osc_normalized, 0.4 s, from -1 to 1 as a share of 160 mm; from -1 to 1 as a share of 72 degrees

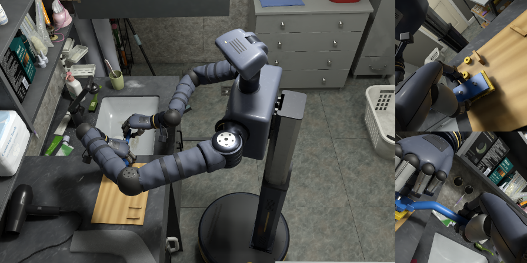R 527 113 1093, 55 14 -82, 79 20 57, 0, tips 15 40 123, 21 54 125, 4 52 124, -13 52 121, -28 53 109. L 494 239 1072, 2 -8 -100, 97 25 0, 34, tips 15 -23 124, 23 -72 125, 6 -73 125, -10 -43 56, -22 -42 51. Base. Camera -105 980 2323, 22 -60 -77, -95 -30 -3

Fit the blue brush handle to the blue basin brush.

[0.007, 0.002, -0.053, 0.000, 0.000, 0.000, 1.00, -0.008, -0.024, 0.008, 0.001, 0.008, 0.002, 0.000, 0.002, 0.007, 0.000, 0.000, 0.000, 0.006, -0.008, 0.000, -0.043, -0.002, 0.168, 0.001, 0.011, 0.128, 0.45, 0.006, -0.044, -0.006, 0.001, 0.015, 0.000, 0.001, 0.019, 0.001, 0.001, 0.012, 0.041, 0.005, 0.015, 0.036, 0.000, 0.000, 0.000]
